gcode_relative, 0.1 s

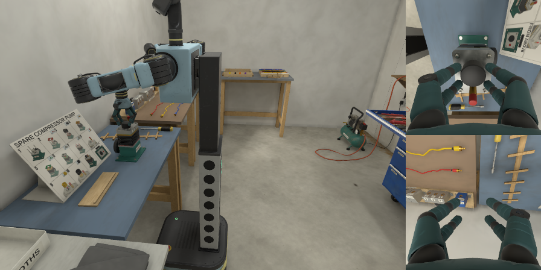R 369 -410 326, 32 -19 -93, 2 98 -19, 44, tips 19 -30 131, 19 30 131, -19 30 131, -19 -30 131. L 345 -7 204, 0 0 -100, 100 0 0, 40, tips 19 28 132, 19 -28 131, -19 -28 132, -19 28 131. Base. Camera -204 1111 667, 11 -90 -42, -99 -12 0

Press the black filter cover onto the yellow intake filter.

T1 G91 G1 X0.0 Y0.0 Z0.0 A0.0 B0.0 C0.0 S43.9
T2 G91 G1 X0.0 Y0.0 Z0.0 A0.0 B0.0 C0.0 S50.7
T2 M100 (index) 0.0 1.3 0.0
